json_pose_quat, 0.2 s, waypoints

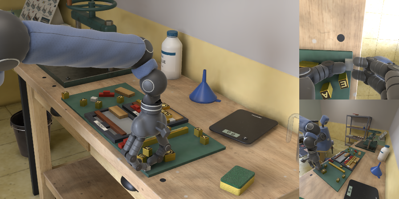R 301 -782 906, -8 4 -100, -86 50 9, 12, tips 0 -18 159, 15 16 160, -15 16 161. Base. Camera -680 -1281 1626, 81 41 -42, 45 -89 1
{"arm": {"position": [0.301, -0.782, 0.906], "rotation": [0.024, 0.499, -0.866, -0.039], "gripper": 0.012, "thumb": [0.000, -0.018, 0.159], "index": [0.015, 0.016, 0.160], "middle": [-0.015, 0.016, 0.161]}, "base": [0.000, 0.000, 0.000]}

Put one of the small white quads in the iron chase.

{"arm": {"position": [0.301, -0.782, 0.912], "gripper": 0.000, "thumb": [0.000, -0.012, 0.156], "index": [0.015, 0.012, 0.158], "middle": [-0.015, 0.011, 0.158]}}
